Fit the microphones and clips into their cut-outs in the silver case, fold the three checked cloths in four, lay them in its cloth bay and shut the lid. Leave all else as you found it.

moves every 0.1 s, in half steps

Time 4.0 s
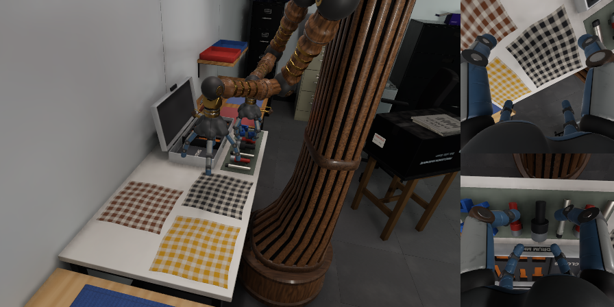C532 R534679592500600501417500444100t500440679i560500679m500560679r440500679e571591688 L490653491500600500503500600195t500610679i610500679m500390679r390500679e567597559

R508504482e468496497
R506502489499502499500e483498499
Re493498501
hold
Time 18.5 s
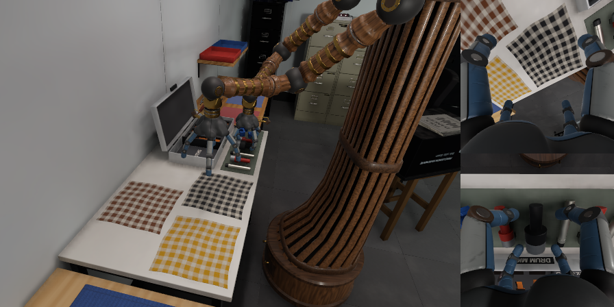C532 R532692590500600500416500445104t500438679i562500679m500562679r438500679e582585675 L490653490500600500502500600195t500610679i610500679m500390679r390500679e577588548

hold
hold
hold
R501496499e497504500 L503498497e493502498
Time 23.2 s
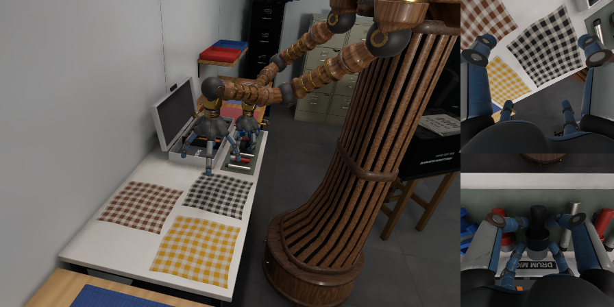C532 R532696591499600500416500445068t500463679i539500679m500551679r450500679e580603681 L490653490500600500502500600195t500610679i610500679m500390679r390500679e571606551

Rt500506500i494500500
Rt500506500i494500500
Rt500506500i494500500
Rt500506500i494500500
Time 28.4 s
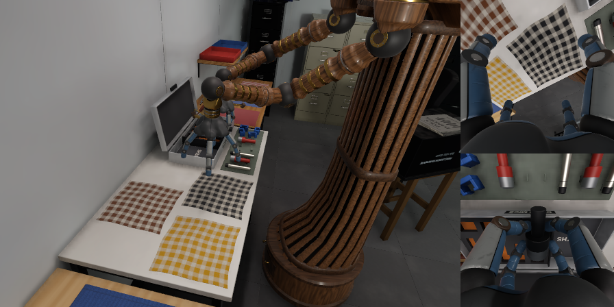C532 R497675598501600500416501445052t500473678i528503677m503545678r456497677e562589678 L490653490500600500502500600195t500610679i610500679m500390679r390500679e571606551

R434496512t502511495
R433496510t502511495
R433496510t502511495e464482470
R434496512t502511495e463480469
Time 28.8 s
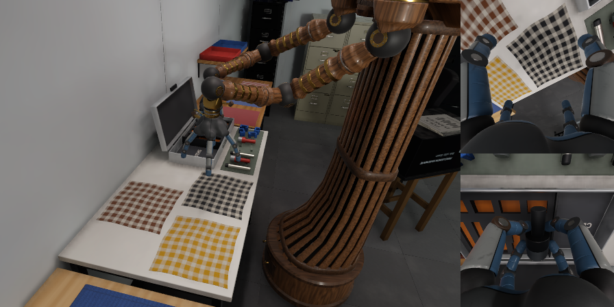C532 R482675601502600500416501445052t500473678i528503677m503545678r456497677e555586672 L490653490500600500502500600195t500610679i610500679m500390679r390500679e571606551

R434498512t502511495e464484465
R436506510t502511495e466490461
R443516509t502511495e468496456
R462528506t502511495e480508461
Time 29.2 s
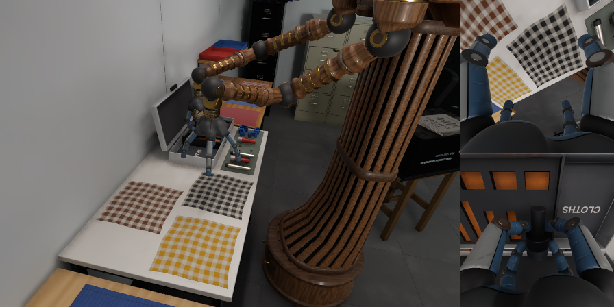C532 R467677604502600500416501445052t500473678i528503677m503545678r456497677e549583664 L490653490500600500502500600195t500610679i610500679m500390679r390500679e571606551

R483534502t502511495e488512470
R497530500t502511495
R501518499t502511495
R504508499t502511495
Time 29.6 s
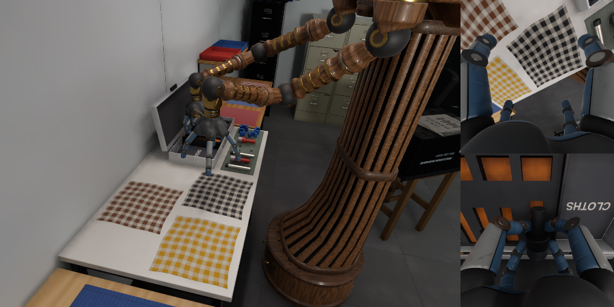C532 R464684604501600500416501445052t500473678i528503677m503545678r456497677e548586661 L490653490500600500502500600195t500610679i610500679m500390679r390500679e571606551

Rt502511494
Rt502511494
Rt502511495
Rt502511495
R501496499t502511495
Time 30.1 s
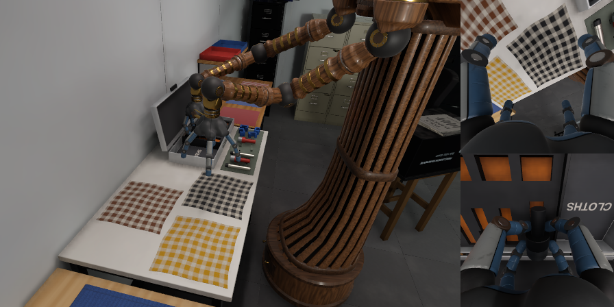C532 R464685604501600500416500445052t500473677i528503677m503545678r456497677e548586661 L490653490500600500502500600195t500610679i610500679m500390679r390500679e571606551

R501498499t502511495
R504500499t502511495
R504502499t502511495
R504504499501498501500t502511495
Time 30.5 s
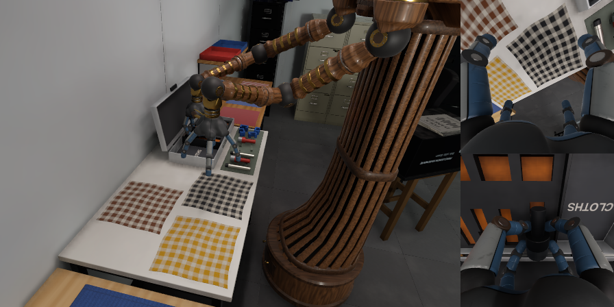C532 R465686605501600500416500445052t500473677i528503677m503545678r456497677e548587661 L490653490500600500502500600195t500610679i610500679m500390679r390500679e571606551

R504506499t502511495
R504506499t502511495
R503506500t502511495
R501506499t502511495
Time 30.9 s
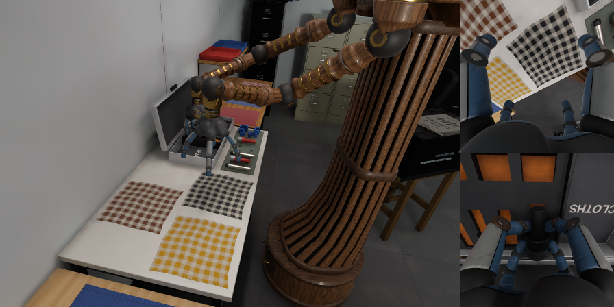C532 R465688605500600500417500444052t500473678i528503677m503545678r456497677e549588660 L490653490500600500502500600195t500610679i610500679m500390679r390500679e571606551

R503506497t502511495
R503504497t502511495
R501504499t502511495
R501506499t502511495
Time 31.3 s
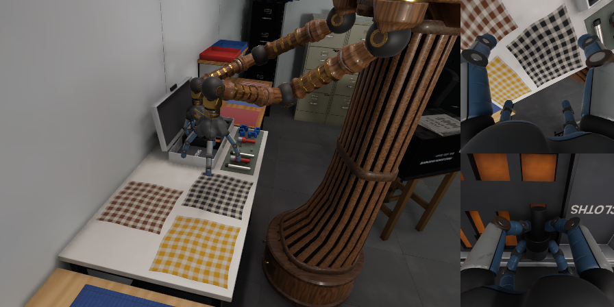C532 R465690605500600500417500445052t500473678i528503677m503545678r456497677e549589659 L490653490500600500502500600195t500610679i610500679m500390679r390500679e571606551

R503506497501498501500t502511495
R503494497500500500500t502511494
Rt502511494
Rt502511495
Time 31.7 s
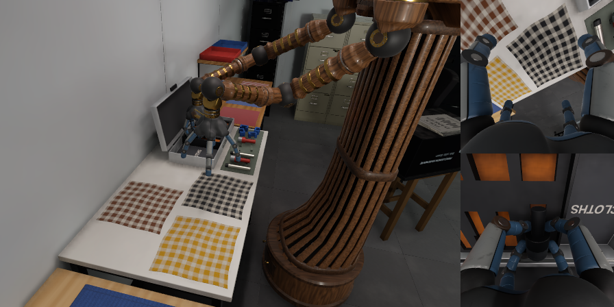C532 R465690605500600500417500445052t500473677i528503677m503545678r456497677e549589660 L490653490500600500502500600195t500610679i610500679m500390679r390500679e571606551

Rt502511495
Rt502511495
R502496496501498501500t502511495
R502498496t502508496i488492495m492488496r511508496
Rt500502499i497497499m497497499r503503499
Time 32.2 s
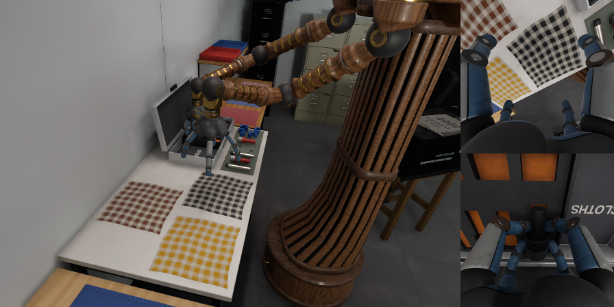C532 R465690605500600500417500444052t500473677i528503677m502545678r456497677e549589660 L490653490500600500502500600195t500610679i610500679m500390679r390500679e571606551

Rt500499500i501500500m500501500r499500500
Rt500499500i501499500m500502500r499501500
Rt500498500i502499500m500503500r498502500
Rt500498499i502499499m500504500r498502500
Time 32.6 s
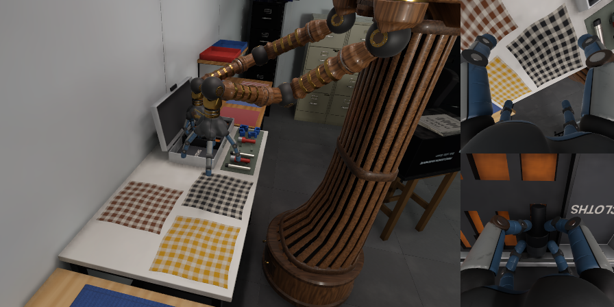C532 R465690605499600500417499444054t500471678i530503678m502545677r454496678e549589660 L490653490500600500502500600195t500610679i610500679m500390679r390500679e571606551

Rt500491500i509499500m500509501r493502500
R503498497t500482501i517498501m499518502r487503501
Rt500480501i520498501m499525501r485502501
Ri515498501m500526501r490502501
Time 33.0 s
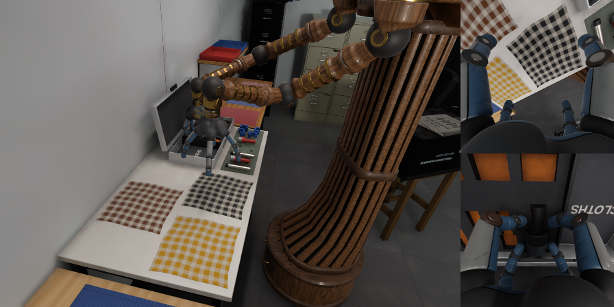C532 R465690605499600500417499444078t500454679i544501678m499552677r443499678e549589660 L490653490500600500502500600195t500610679i610500679m500390679r390500679e571606551

Rm502525501r497501500
Rt500498500m503523501r502501500
Rm504522501r503500500
Rm505522501r504500500
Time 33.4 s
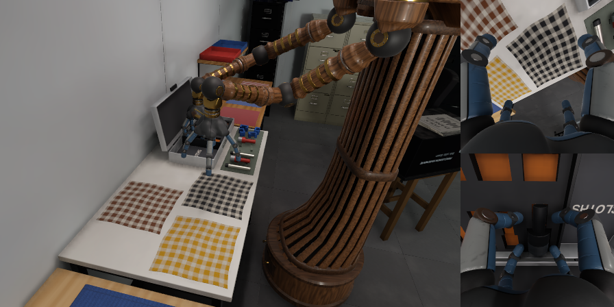C532 R465690606499600500416499445093t500448679i552500679m496561677r441500679e550589660 L490653490500600500502500600195t500610679i610500679m500390679r390500679e571606551

Rm507522501r505500500
Rm507522502r505500500
Rm508523502r504500500
Rm509523502r503500500
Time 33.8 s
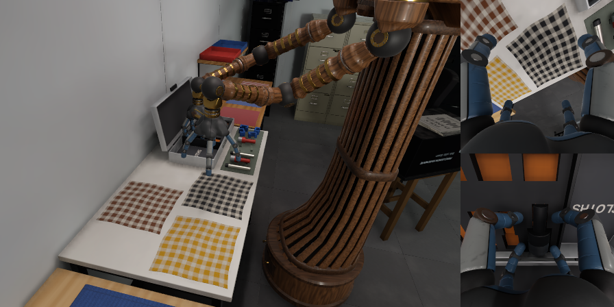C532 R465689606499600500416499445095t500448679i552500679m497562678r446500679e550589661 L491653490500600500502500600195t500610679i610500679m500390679r390500679e571606551

hold
R500502489500496497500m510523501
Rm510524501
Rm511524501
Rm511524501
Rm512525501
R500502486
R500500486m512525500
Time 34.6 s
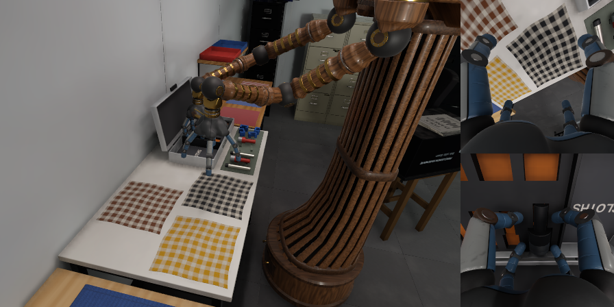C532 R465689607499600500416499446096t500448679i552500679m498563679r447500679e550589661 L490653490500600500502500600195t500610679i610500679m500390679r390500679e571606551

Rm512525500
hold
Rm513525499
Rm513526499
hold
R501500483m513526499
hold
hold
Rm514527499
hold
hold
Rm514527498
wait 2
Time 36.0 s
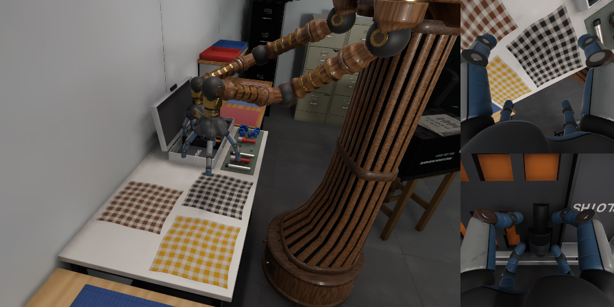C532 R465689607500600500416500446096t500448679i552500679m499563679r447500679e549589660 L490653490500600500502500600195t500610679i610500679m500390679r390500679e571606551

R501490483t500503500i497500500m507508500r503500500
R502480485m503494500r504500500
R506464486i497500500m502489500
R514448492m502488500
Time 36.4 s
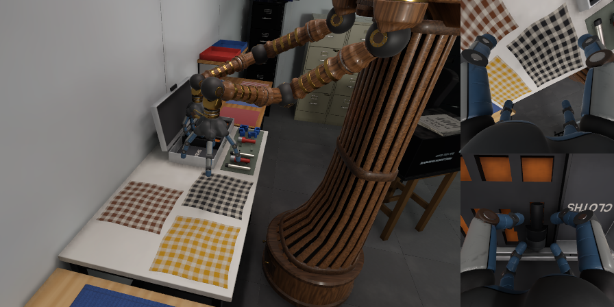C532 R465684604500600500417500444086t500451678i549500679m501556679r451500679e549587661 L490653489500600500502500600195t500610679i610500679m500390679r390500679e571606551

R538452503t500502500i497500500m499498500r503500500
R562462508t500507499i490500498m499494498r510500498e525494545
R573478508t500500501i500499500m500496500r500500501e531500545
R576490508i502500500m500496500e537510539
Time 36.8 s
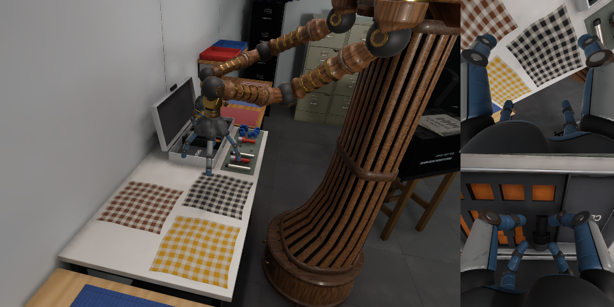C532 R478677606499600500417499444076t500454679i545500678m500550678r455500678e555586672 L491653490500600500502500600195t500610679i610500679m500390679r390500679e571606551

R579500506t500496501i505500501r495500501e540516537
R582500506e541514535
R583500504e541514533
R582500503
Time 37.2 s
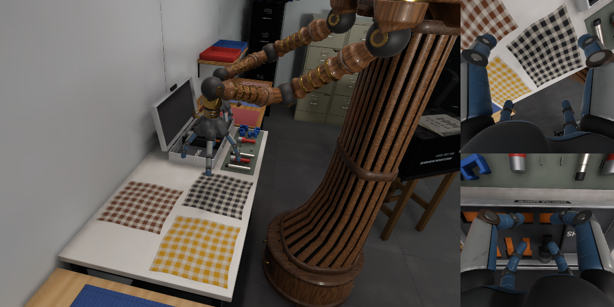C532 R496677608499600500417499444079t500451679i548500679m500549679r452500679e566589682 L490653489500600500502500600195t500610679i610500679m500390679r390500679e571606551

R582500506
R580500507
R579500506e542508527
R581500504e540504525
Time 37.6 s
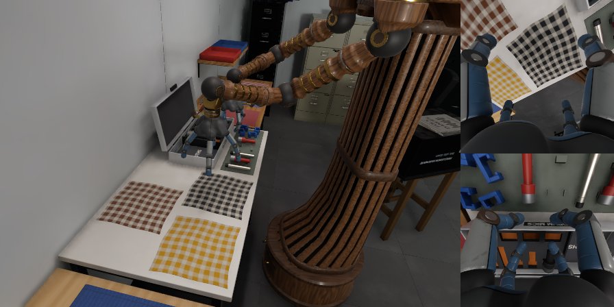C532 R513677609499600500417499444079t500451679i548500679m500549679r452500679e577592689 L490653490500600500502500600195t500610679i610500679m500390679r390500679e571606551

R579500506e542504524
R581504504e543508523
R576516506e542510518
R566530504
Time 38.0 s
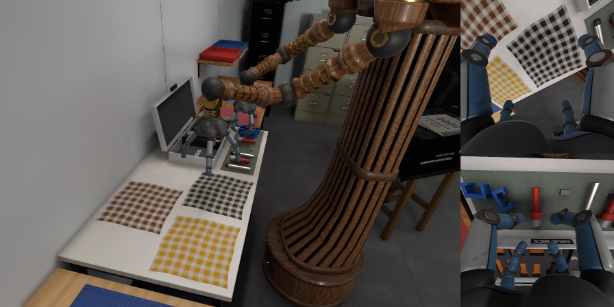C532 R530679611499600500417499444079t500451679i548500679m500549679r452500679e588594695 L490653490500600500502500600195t500610679i610500679m500390679r390500679e571606551

R542540501
R520546501
R508538500
R503524497
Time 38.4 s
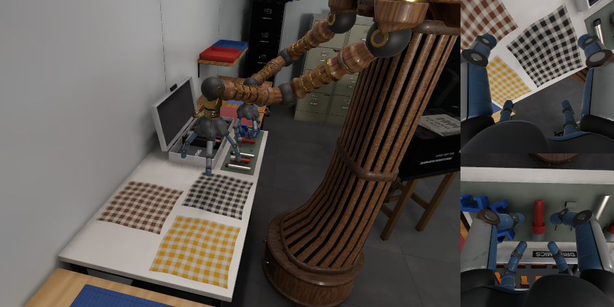C532 R534689611500600500417500444079t500451679i548500679m500549679r452500679e593597695 L490653490500600500502500600195t500610679i610500679m500390679r390500679e571606551

R503510497
hold
hold
hold
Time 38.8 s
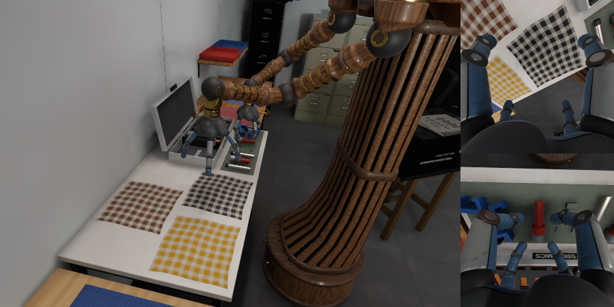C532 R534689611500600500417500444079t500451679i548500679m500549679r452500679e593598694 L490653490500600500502500600195t500610679i610500679m500390679r390500679e571606551

R500504497500502500500
R500510497
R502516496
R503522494501502501500
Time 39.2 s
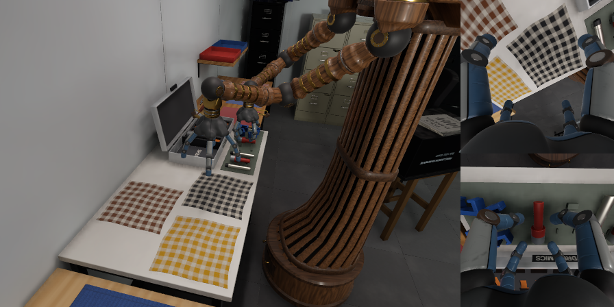C532 R534692611500600500417500445079t500451679i548500679m500549679r452500679e593599694 L490653490500600500502500600195t500610679i610500679m500390679r390500679e571606551

R504526496
R503526497500502500500
R501520499
R501512499
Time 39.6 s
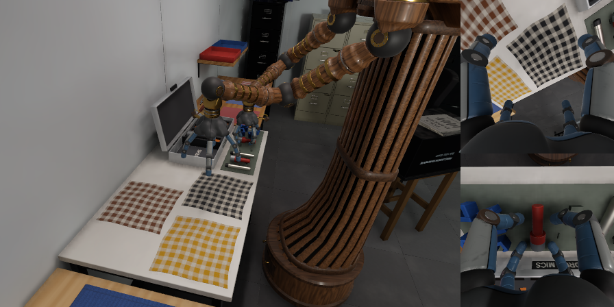C532 R534698611500600500416500446079t500451679i548500679m500549679r452500679e594601692 L490653490500600500502500600195t500610679i610500679m500390679r390500679e571606551

hold
hold
hold
Rt500506500i495500500m500496500r505500500
hold
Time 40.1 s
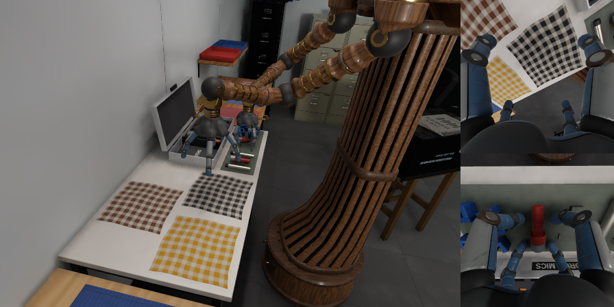C532 R534698611500600500416500446074t500454679i546500679m500547679r454500679e594601692 L490653490500600500502500600195t500610679i610500679m500390679r390500679e571606551

Rt500506500m500496500r505500500
Rt500506500i495500500m500496500r505500500
Rt500506500i496500500m500496500r505500500
Rt500506500i495500500m500496500r505500500
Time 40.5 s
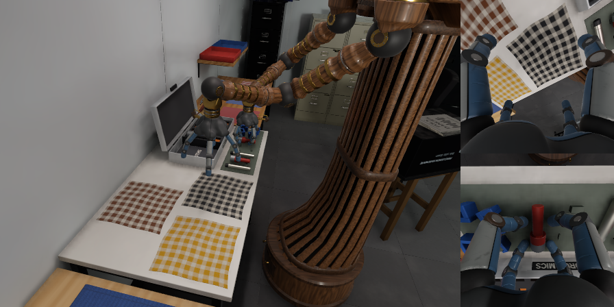C532 R534698611500600500416500446062t500462679i541500679m500543679r460500679e594601692 L490653490500600500502500600195t500610679i610500679m500390679r390500679e571606551

Rt500506500i495500500m500496500r505500500
Rt500506500i495500500m500496500r505500500
Rt500506500i495500500m500496500r505500500
Rt500506500i495500500m500495500r505500500
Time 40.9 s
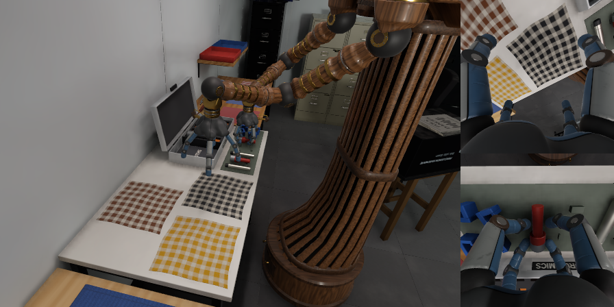C532 R534698611500600500416500446050t500469679i535500679m500539679r464499679e594601692 L490653490500600500502500600195t500610679i610500679m500390679r390500679e571606551

Rt500506500i495500500m499500500r500501500
Rt500506500i495500500m499501500
Rt500506499i495500500
Rt500501499i495500500
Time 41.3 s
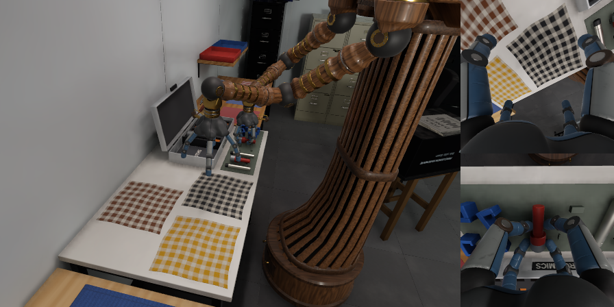C532 R534698611500600500416500446045t500475679i530500679m500540679r464500679e594601692 L490653490500600500502500600195t500610679i610500679m500390679r390500679e571606551

Rt500502499i499500499m500497499r503500499
Rt500505498i494499497m500491497r509500497
Rt500510496i489499494m500486495r514500494
Rt500511495i486499493m499485494r515501493
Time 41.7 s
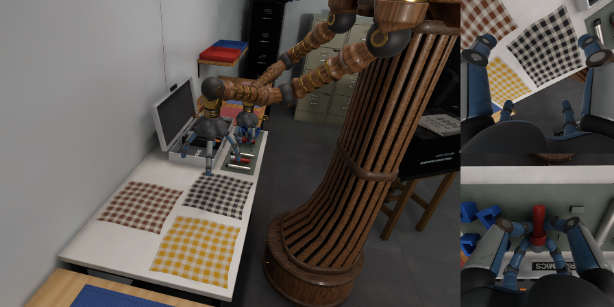C532 R534698611500600500416500446039t500478678i528502678m502536678r468498678e594602692 L490653490500600500502500600195t500610679i610500679m500390679r390500679e571606551

Rr513502495
Ri487496494m496488495r510504496
Rr509505497
Ri488494495r509506496
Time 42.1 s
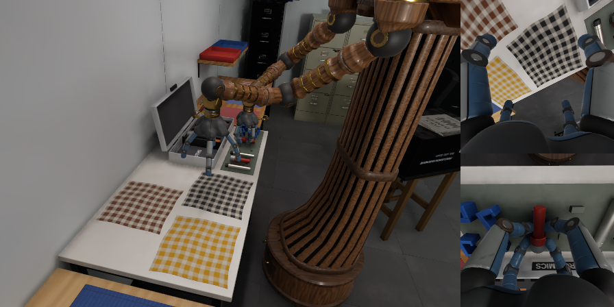C532 R534698611500600500416500446037t500478678i527503677m503535677r470497677e594602692 L490653490500600500502500600195t500610679i610500679m500390679r390500679e571606551

hold
hold
Ri488493495m495488496r509507496
hold
Ri488492494
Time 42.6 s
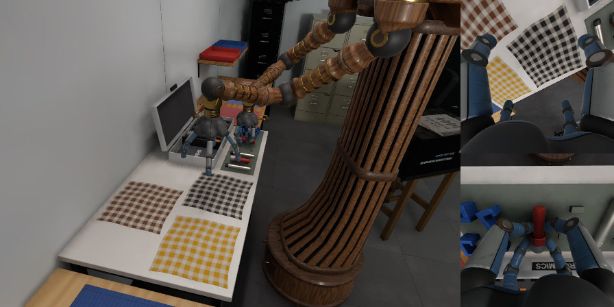C532 R534698611500600500416500446037t500478678i527503678m503535678r470498677e594602692 L490653490500600500502500600195t500610679i610500679m500390679r390500679e571606551

hold
Ri488491494m494488495r509508496
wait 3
Rt501508496i488490494m493488495r509509496
hold
hold
R503490497
R503480497
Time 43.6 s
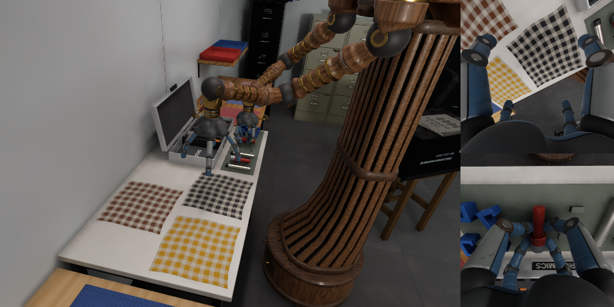C532 R534698611500600500416500446037t500478678i527502677m503535678r469498677e594601692 L490653490500600500502500600195t500610679i610500679m500390679r390500679e571606551

R501464499
R501452499t501508496m492488495r509510496
R499440499
R492432500
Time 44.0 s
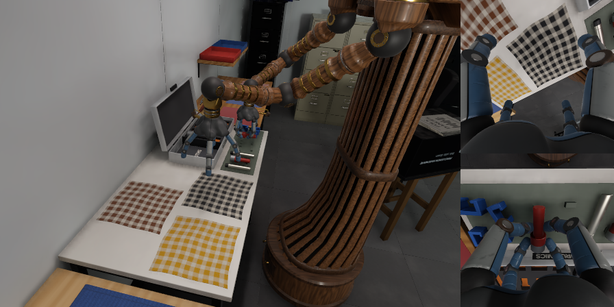C532 R534688611500600500416500446037t500478678i527502677m503535678r469498677e594598694 L490653490500600500502500600195t500610679i610500679m500390679r390500679e571606551

R474440502
R456454506t501508496m491488495e462476497
R442472508e456480491
R433488510e459486486
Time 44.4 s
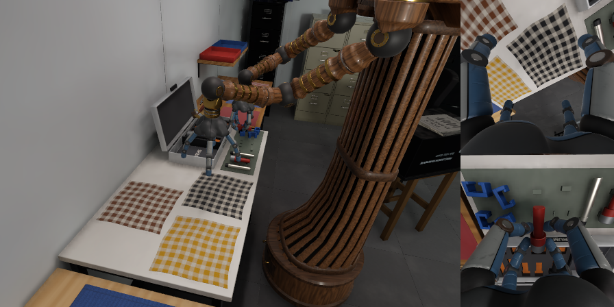C532 R525678612500600500416500446038t500478678i527502677m502535678r469498677e587593694 L490653490500600500502500600195t500610679i610500679m500390679r390500679e571606551

R433496510e460490483
R432498512t501508496m490488495e461490482
R433498510t501508496e461492479
R433496510t501508496e461490479
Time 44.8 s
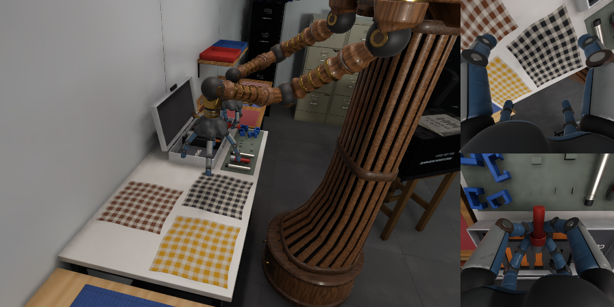C532 R509678615501600500416501446038t500478678i527502677m502535678r469498677e579591691 L490653490500600500502500600195t500610679i610500679m500390679r390500679e571606551

R432496512t501508496e460490477
R432496512t501508496e458488476
R433496510t501508496e457486474
R432496512t501508496
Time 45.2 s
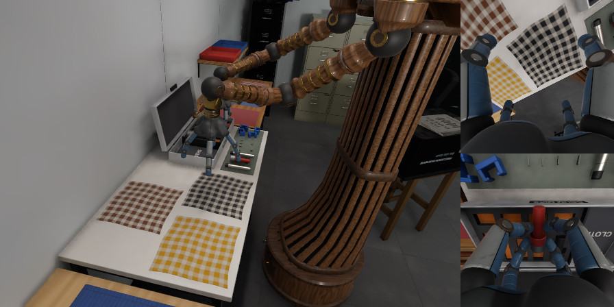C532 R493678618501600500416501446038t500478678i527502677m502535678r469498677e570588686 L490653490500600500502500600195t500610679i610500679m500390679r390500679e571606551

R430496510t501508496
R433496510t502508496
R433496510t502508496
R433498510t502508496e455484463
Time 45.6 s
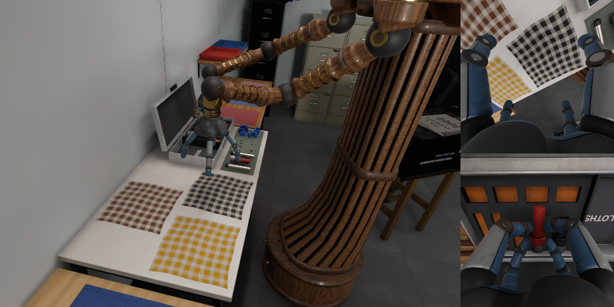C532 R478678621501600500416501446038t500478678i527502677m502535678r469498677e561586679 L490653490500600500502500600195t500610679i610500679m500390679r390500679e571606551

R436508510t502508496e455486460
R440516509t502508496e459494456
R462530506t502508496
R481536504t502508496
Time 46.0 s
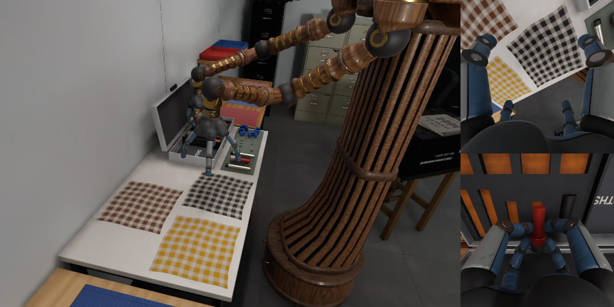C532 R465681623501600500416501446037t500478678i527502677m502535678r469498677e553584671 L490653490500600500502500600195t500610679i610500679m500390679r390500679e571606551

R496532501t502508496
R501518499t502508496
R504508499t502508496
Rt502508496
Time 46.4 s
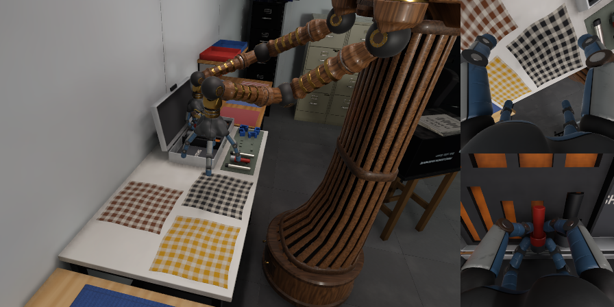C532 R464688624500600500416500446038t500478678i527502677m502535678r469498677e553587669 L490653490500600500502500600195t500610679i610500679m500390679r390500679e571606551

R503498497t502508496
Rt502508496
Rt502508496
Rt502508496
R504498499501498501500t502508496
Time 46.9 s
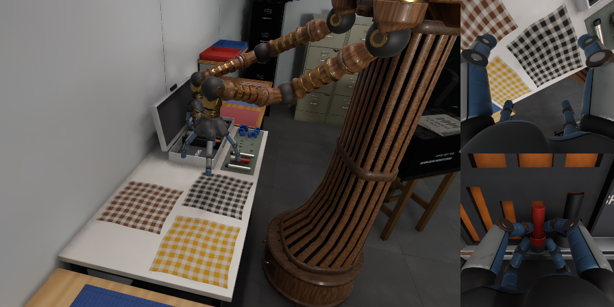C532 R464688624500600500416500446038t500478678i527502677m502535678r469498677e554587669 L490653490500600500502500600195t500610679i610500679m500390679r390500679e571606551

R504502499t502508496
R506504497500498500500t502508496
R506504497t502508496
R504506499500498500500t502508496
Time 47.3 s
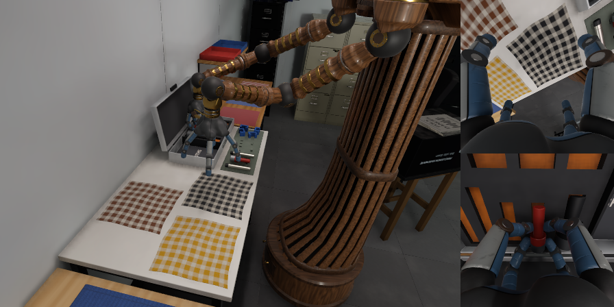C532 R464689624500600500417500445038t500478678i527502677m502535678r469498677e554588669 L490653490500600500502500600195t500610679i610500679m500390679r390500679e571606551

R504506499t502508496
R504504499t502508496
R503502497t502508496
R501502499t502508496
